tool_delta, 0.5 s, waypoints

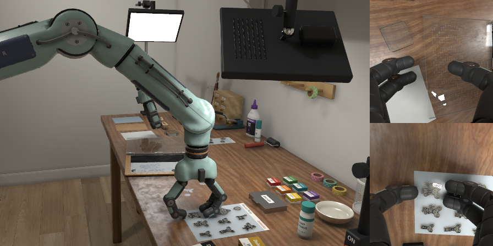R 42 525 910, 0 100 0, 95 0 32, 42, tips 0 -33 159, 15 31 160, -15 31 160. L -107 470 1577, 38 90 -21, 12 -27 -95, 56, tips 0 40 165, 15 -38 166, -15 -38 166. Camera 529, 1 28 96, 100 -3 0

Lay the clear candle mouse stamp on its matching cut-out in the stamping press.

R500500500500500500486t500508500i500492500m500492500 L500500500t500500500i500500500m500500500
